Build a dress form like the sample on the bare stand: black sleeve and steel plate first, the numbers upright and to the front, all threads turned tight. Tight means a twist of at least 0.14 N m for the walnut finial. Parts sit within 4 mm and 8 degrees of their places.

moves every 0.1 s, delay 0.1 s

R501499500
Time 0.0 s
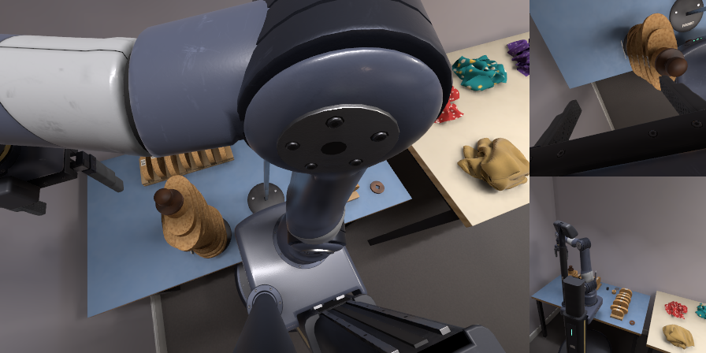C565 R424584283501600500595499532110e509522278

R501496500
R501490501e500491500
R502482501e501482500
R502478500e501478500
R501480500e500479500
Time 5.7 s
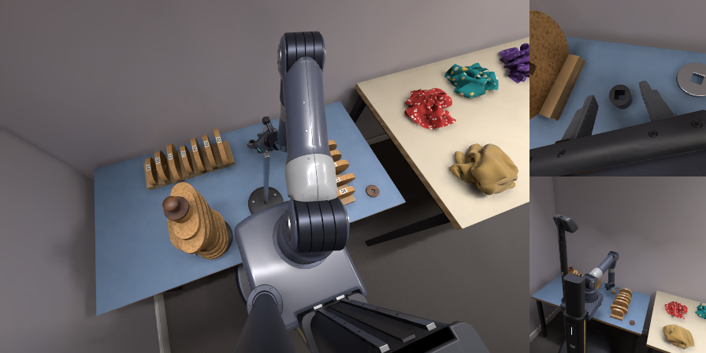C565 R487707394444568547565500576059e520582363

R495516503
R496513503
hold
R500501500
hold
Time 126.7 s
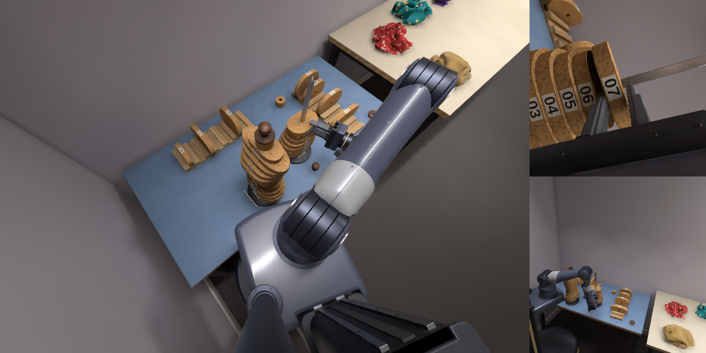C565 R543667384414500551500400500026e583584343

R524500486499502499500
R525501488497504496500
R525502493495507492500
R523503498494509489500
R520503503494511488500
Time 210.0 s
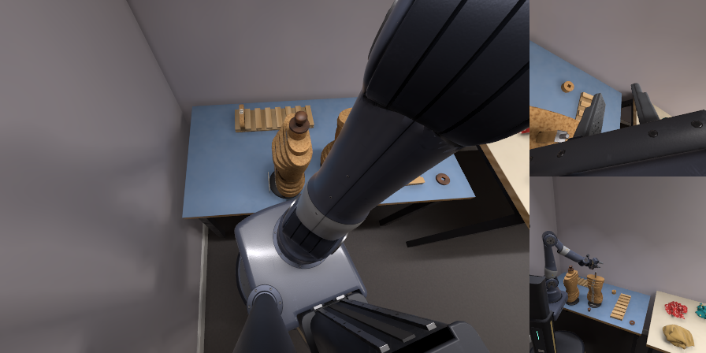C565 R586604385535548581549417528039e530521284

R460518529491505511500
R459521527491505510500
R458524524492505509500
R457525523493505509500
R457526522494505509500
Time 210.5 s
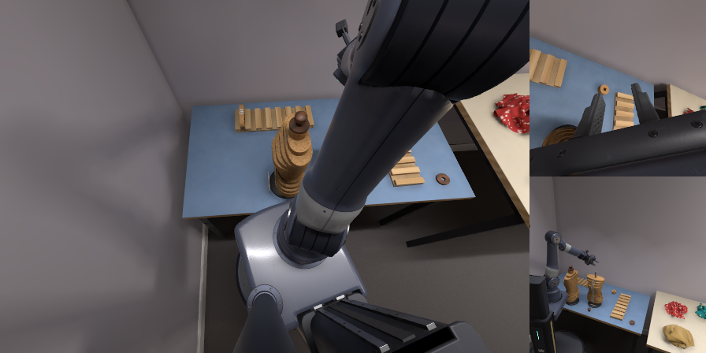C565 R566614398533564569564431533039e530522293

R457528520494505509500
R458528518494504508500
R458529518495505507500
R458530517495505507500
R457531516495505508500
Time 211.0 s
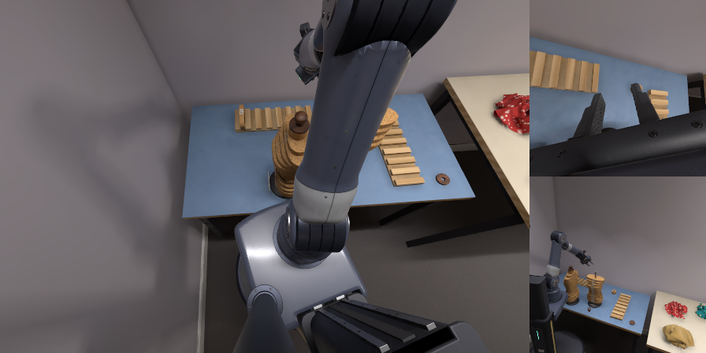C565 R543629409529575559577445533039e526526310

R459530515496504508500
R459531514496504507500
R460532512496505507500
R460533510496505508500
R460534508496505508500
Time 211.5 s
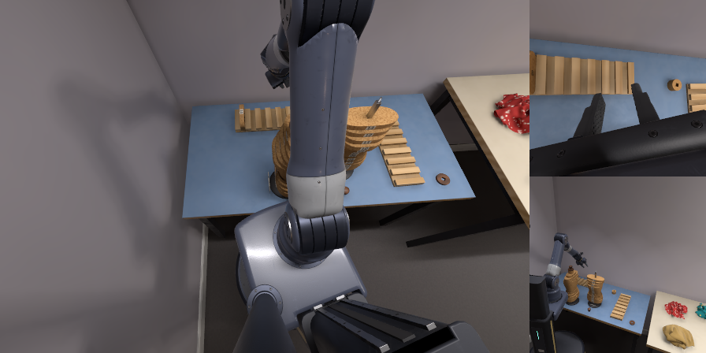C565 R521646417524584550586459529039e518536327

R460535508497505508500
R460536507497505508500
R460537507497505508500
R462536506497504508500
R462537506497505509500
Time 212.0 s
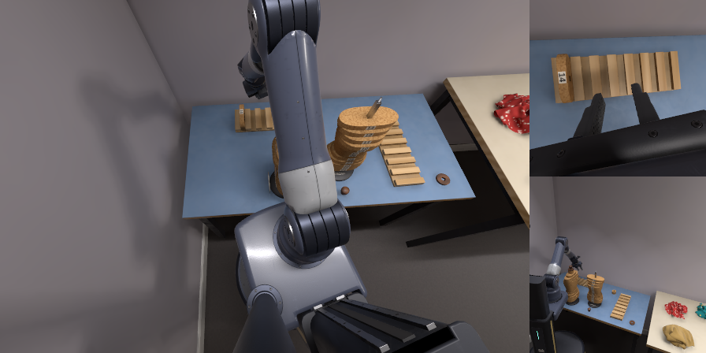C565 R499666421516589542594473522039e507549341

R462538505497505509500
R463538505497505509500
R467538506498506510500
R470537506498507510500
R480530505498506509500
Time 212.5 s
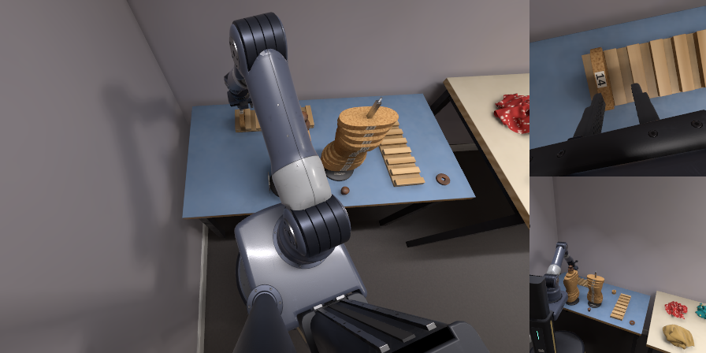C565 R479688425505593536599490512039e497567351

R487522504498504508500
R495512503499503505500
R499503501
hold
hold
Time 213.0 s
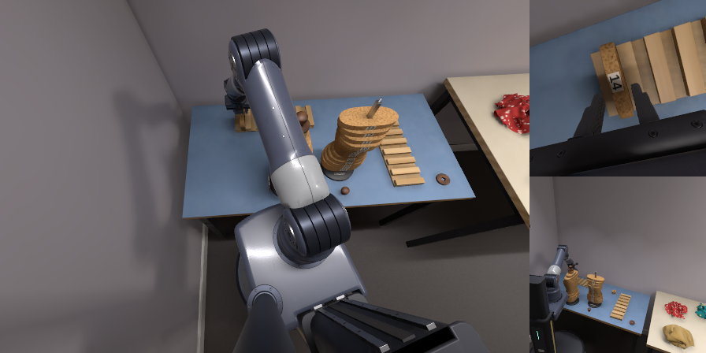C565 R474696427498594534600500506039e495576355

hold
hold
hold
R501498499
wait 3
R500509502
R500518505
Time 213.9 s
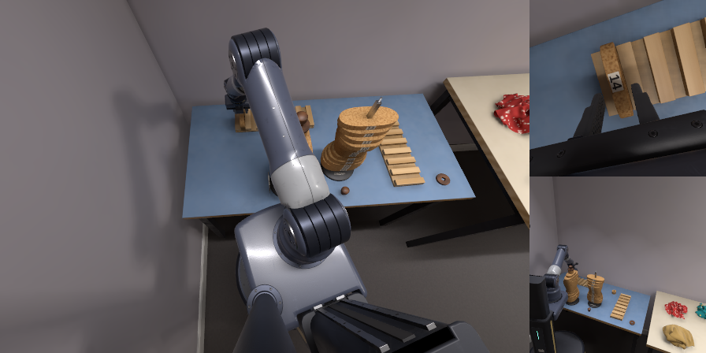C565 R474696426498594534600500506039e495576355

R500520506500499500500
R500514505
R501508503
hold
hold
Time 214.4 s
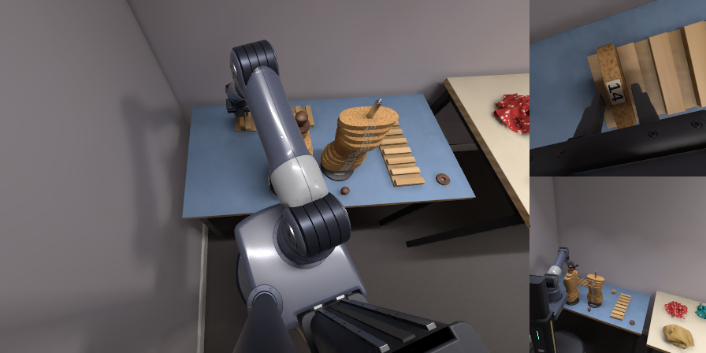C565 R474704429498594534600499507039e494584358

R500499499500500500461
hold
hold
hold
hold
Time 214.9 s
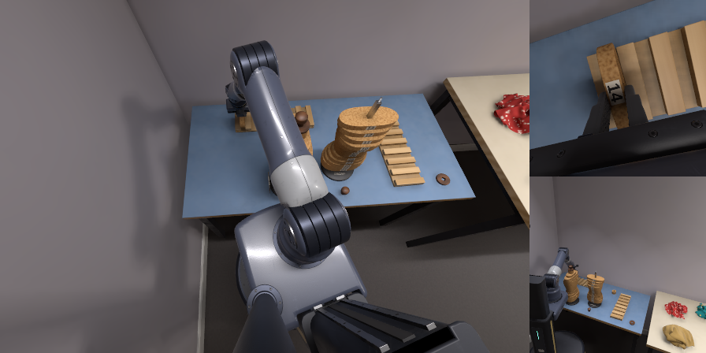C565 R474704429498594534600499507022e494584358

hold
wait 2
R501488500
R502477499501499500500
R506471499503496497500
R511470499506492493500
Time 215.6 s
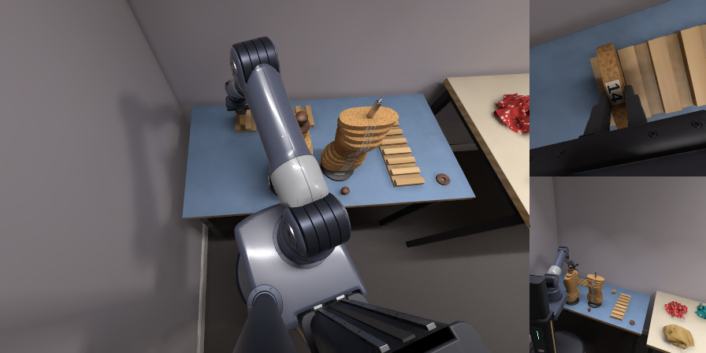C565 R474699429498594534600499508021e495580357

R518464499508488490500
R524459497508487490500
R529457496508488491500
R532456496508488492500
R534456495507487493500
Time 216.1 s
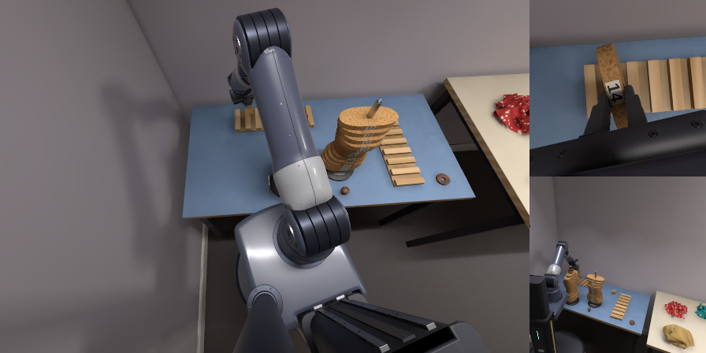C565 R484680428504588547595482526021e500563350

R535458494507488494500
R536457494507488494500
R535459493507489494500
R536459491509489494500
R536460490509489495500
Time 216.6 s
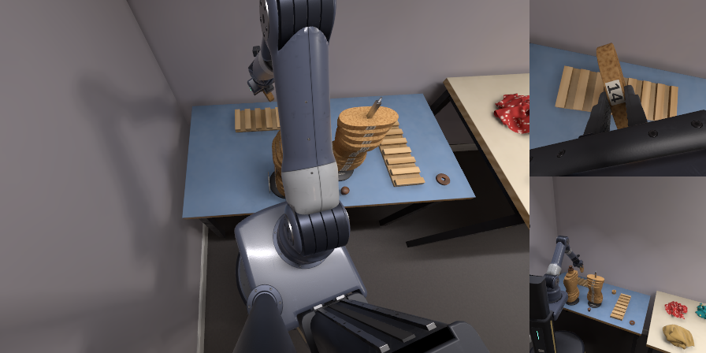C565 R503657425502581559583466544021e513544337

R536461489509489494500
R537461487510489494500
R536462485511490493500
R536461484512490493500
R535462482513491492500
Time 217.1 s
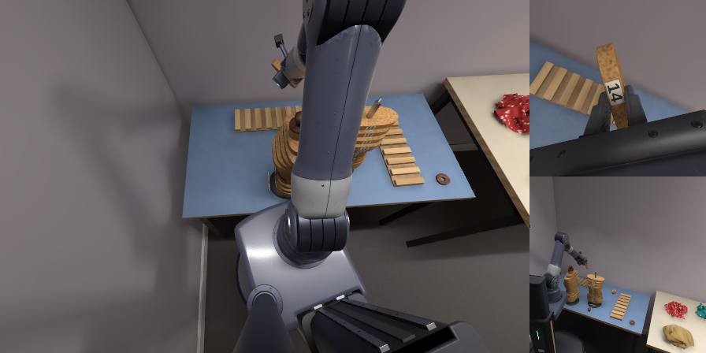C565 R522636419497569573568448552021e525531321

R535463480514492491500
R535464478514492491500
R535465476514492491500
R535466474513492491500
R534468473513492491500
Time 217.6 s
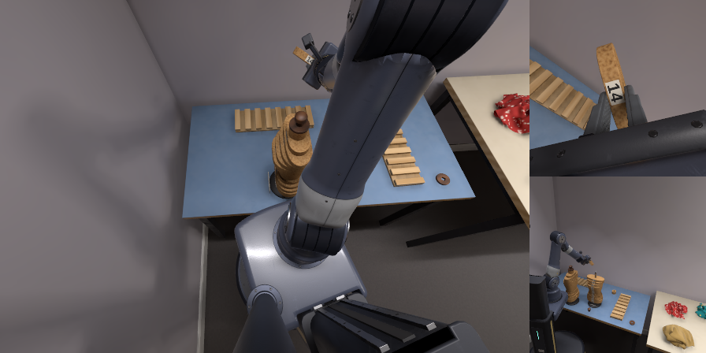C565 R541616407493549587549426546021e532524302

R535471471512492491500
R536475469512492490500
R536481468512491491500
R538485466513491491500
R537490465513491492500
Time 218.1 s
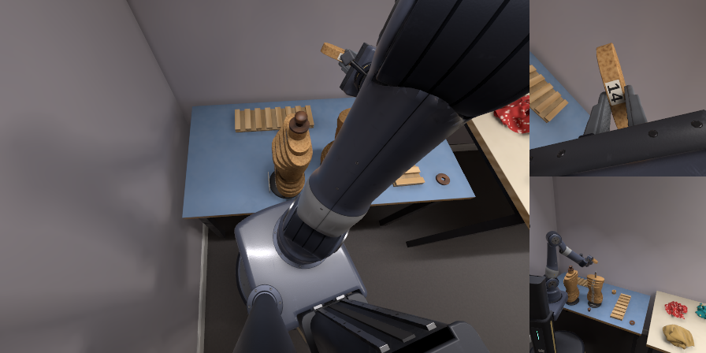C565 R559602391485530594528410533021e535521290

R536496464513491492500
R536502462513490492500
R533507464513490493500
R528515469512490493500
R522521475511490493500
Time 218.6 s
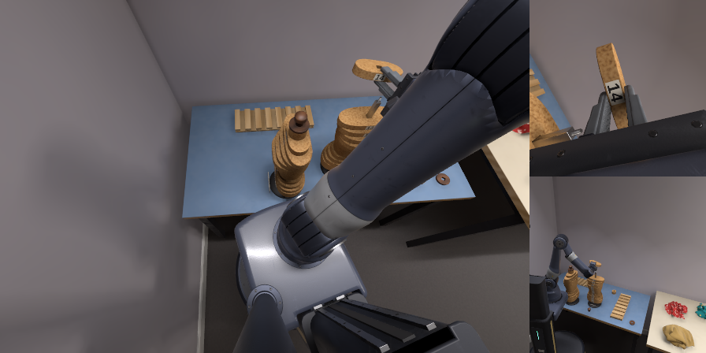C565 R578600370471511595509401514021e552525292

R513522486509491495500
R506519495506494497500
R501511500503497498500
R500504500
R499501500
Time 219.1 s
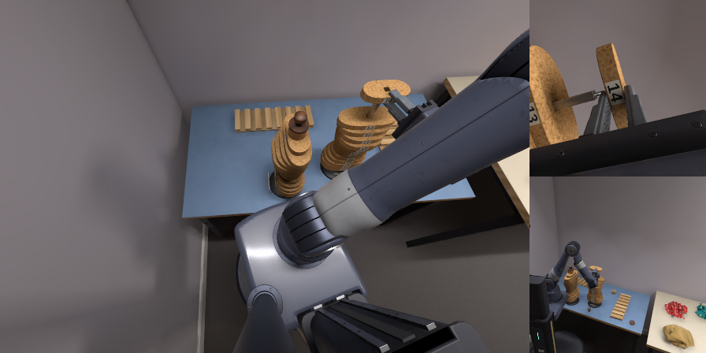C565 R584610363459500591500400500021e571535295

hold
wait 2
R499500500
R498500501
hold
hold
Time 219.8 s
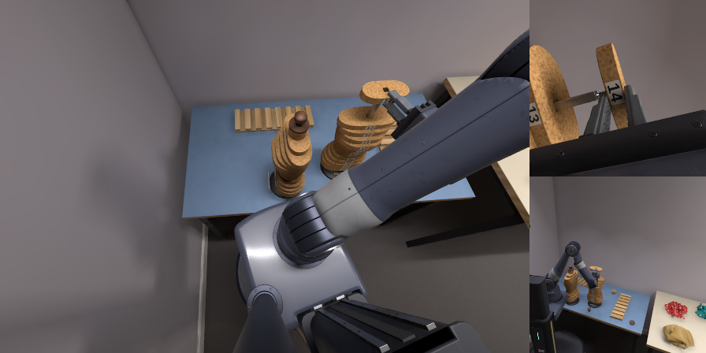C565 R584610363459501591500400501021e571535296

hold
R500508500
R500515499501500501500
R500515500
R499511500
R499510500
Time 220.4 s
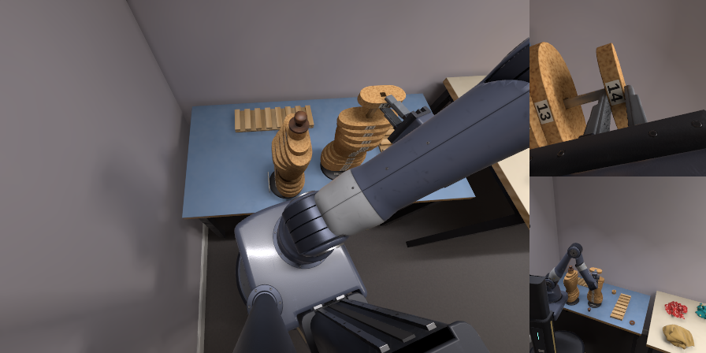C565 R584615363459499591501400500021e576538297

R499509500
R500506500
hold
hold
hold
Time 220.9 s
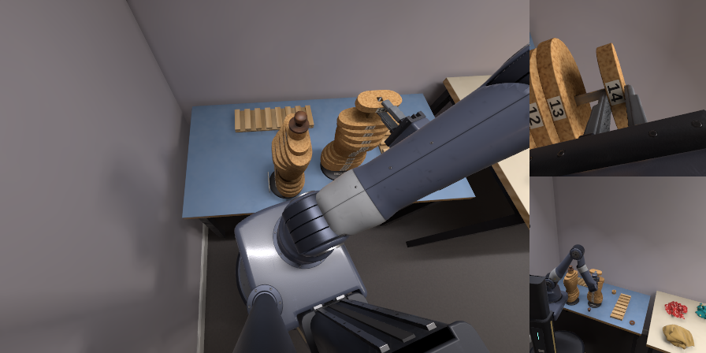C565 R584619363459500591501400500021e579540299

R499511500
R499522500
R500523500
R500518500500500500510
R499511500500500500505
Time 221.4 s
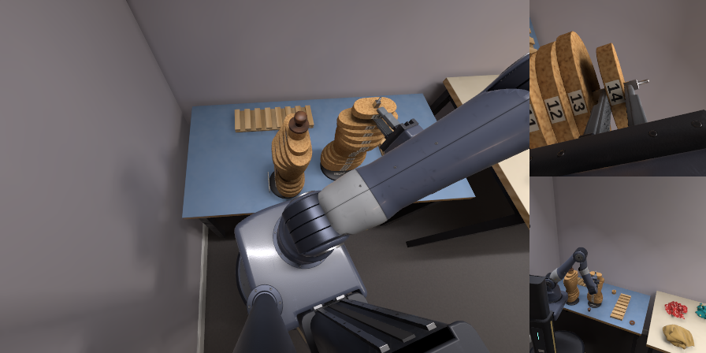C565 R584627363459499591501400500021e584545301

hold
hold
hold
hold
R504500489
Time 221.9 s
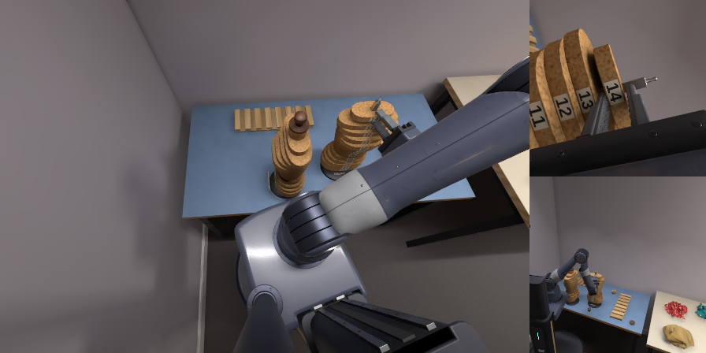C565 R584629363459499591501400499026e586548302

R509499479499500500500
R510496474496500502500
R506491476493500503540
R494478487489500504540
R482466499486499506540
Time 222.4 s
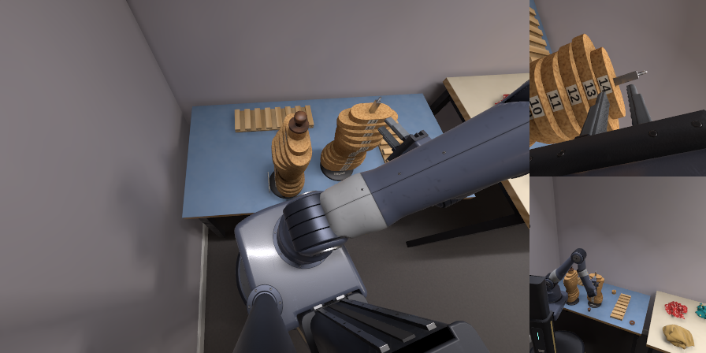C565 R586624353459507591505401509036e581541292

R473461512485499506540
R472464523487499506532
R472468532488499505500
R475474537489500505500
R479478542490500505500
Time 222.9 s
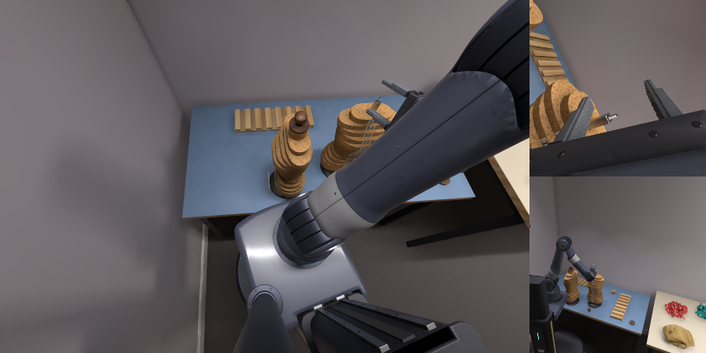C565 R573606366456524587515407534077e552525291

R484482547490500504500
R492491550491500504500
R498498551491500504500
R505508552492501503500
R510516550492501503500
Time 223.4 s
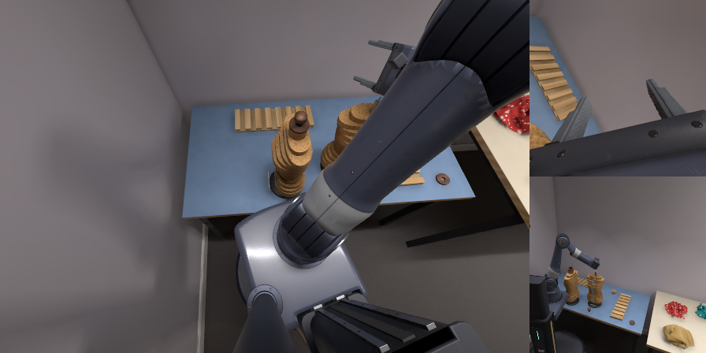C565 R569601390454535582521415548077e548525297

R514524546493500503500
R515530542494500503500
R515533538494501502500
R514533535494501502500
R512527527496500502500
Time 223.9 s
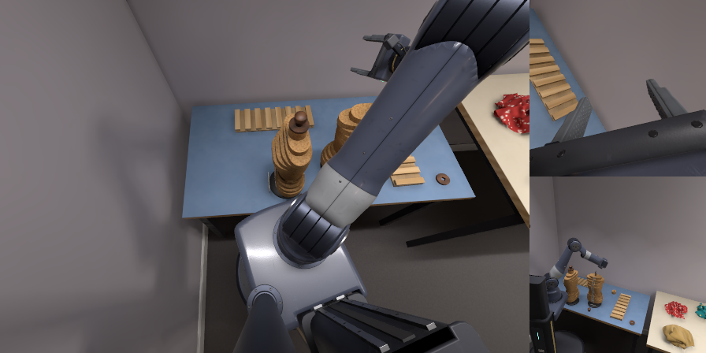C565 R576615413453543577526423559077e559536316

R509521518497500501500
R505511508
R501503502
hold
hold
hold
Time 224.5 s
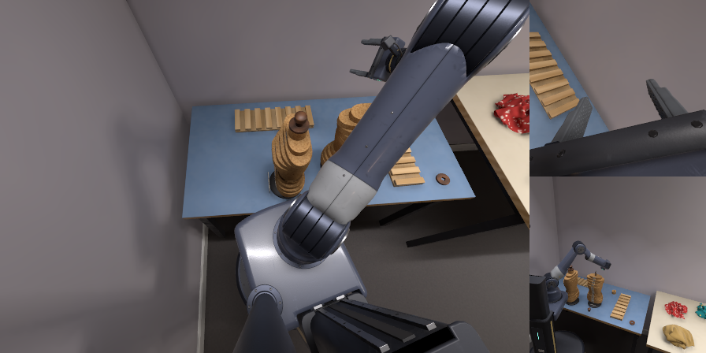C565 R579623420452545575527426561077e564544325

hold
R500500498
hold
R500499499
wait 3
B497496500
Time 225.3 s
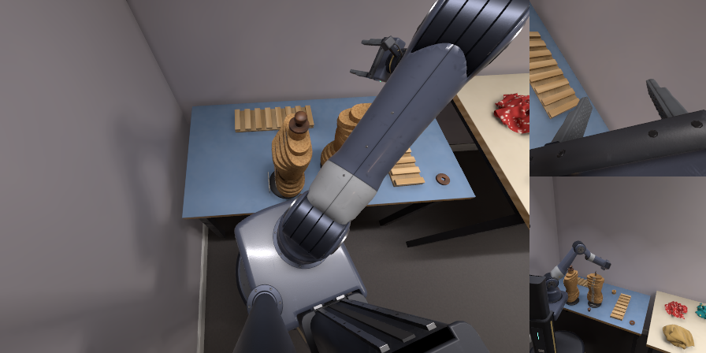C565 R579623420452545575527426561077e564544324

B492489500
B485481500
B479475500
B474468500
B469461500
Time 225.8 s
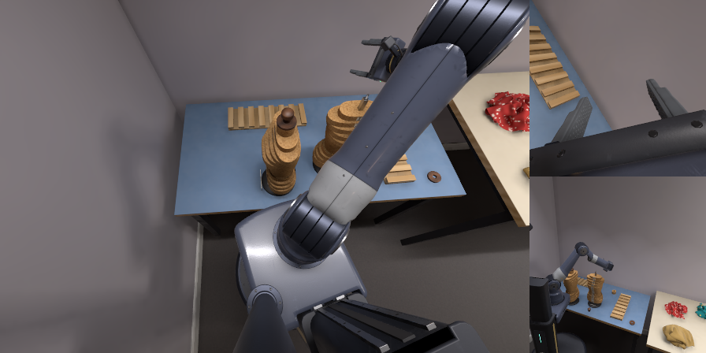C565 R579623419452545575527426562077e563544325

B466456500
B462451500
B459449499
B457448499
B458447500
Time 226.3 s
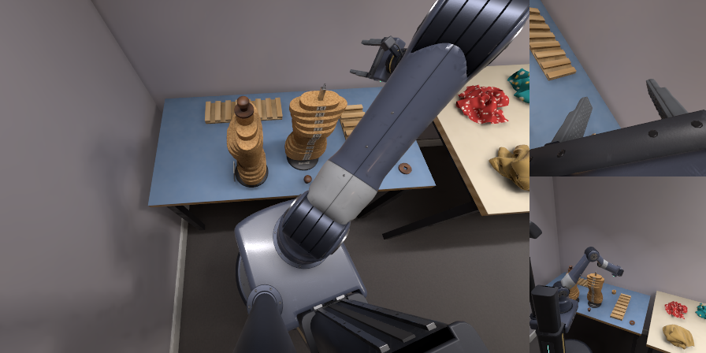C565 R579623420452545575527426561077e561544326

B458446500
B459448500
B461451500
B463453500
B466458500
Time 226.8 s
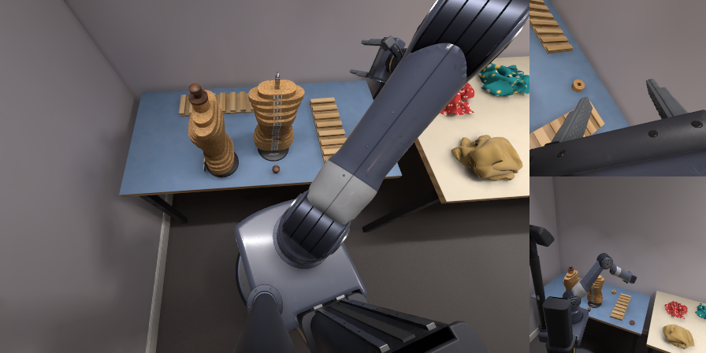C565 R579623420452545575527426561077e561544326

B472465500
B477471500
B482477500
B488484500
B494493500
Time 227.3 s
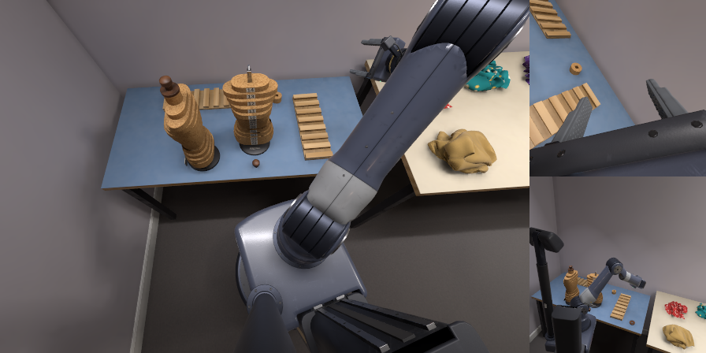C565 R579623420452545575527426561077e563544325

hold
hold
hold
hold
hold
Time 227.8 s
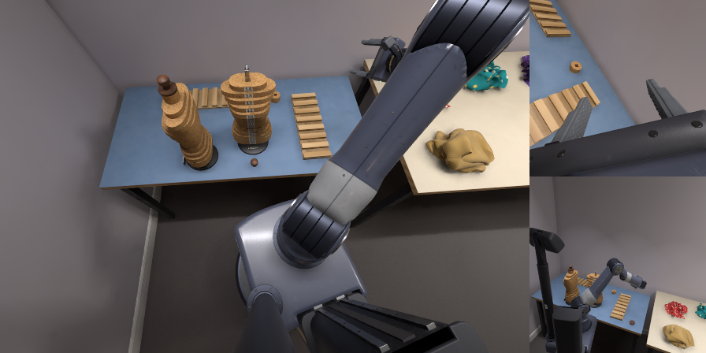C565 R579623420452545575527426561077e564544324

hold
R493508505498501502500
R485517511495503503500
R478526517493505505500
R474531520491506506500
R471535522490507506500
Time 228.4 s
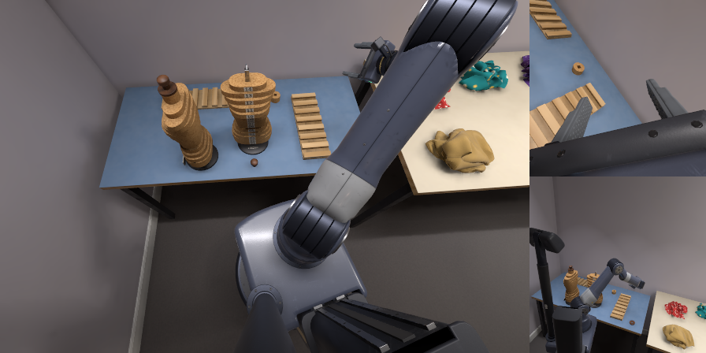C565 R574629424453547574533431565077e563546329

R470536523490507506500
R470536522490507507500
R470536522490507507500
R470535521491507506500
R469536521491507506500
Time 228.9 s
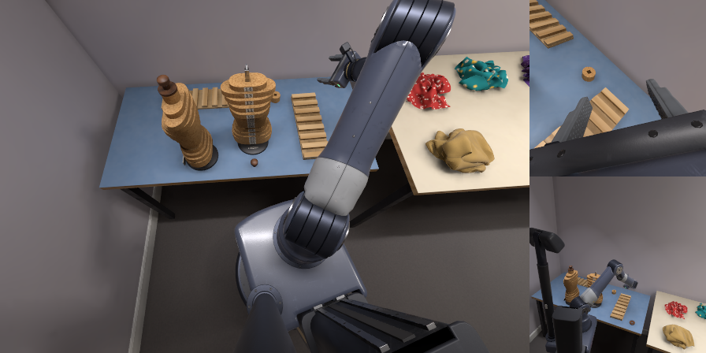C565 R558649437455555570549449571077e557556342

R469536520491507506500
R469536520491507506500
R469535520491508506500
R470535519491508507500
R470536518492508507500
